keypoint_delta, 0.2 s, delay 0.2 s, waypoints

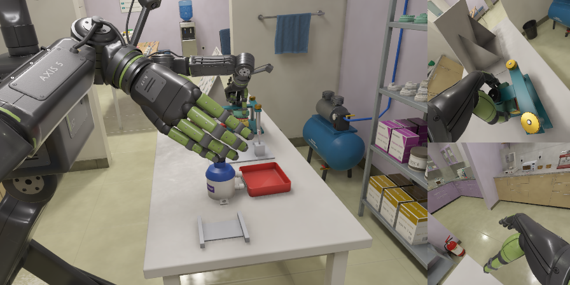R 7 168 444, 70 66 27, 36 0 -93, 96, tips 15 -12 123, 21 106 124, 4 106 125, -13 107 122, -28 104 102. L 82 410 1232, 0 100 -1, 29 -1 -96, 60, tips 16 -7 124, 23 -84 125, 6 -81 125, -10 -43 56, -22 -41 51. Base. Camera 497, -2 41 91, 100 6 0

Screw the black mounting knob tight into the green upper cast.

R500500500500501500501499501t500500500i500500500r500500500l500500500 L501500499505500484492500518t500509500i500489500m500487500r500502504l500500503 B500500500
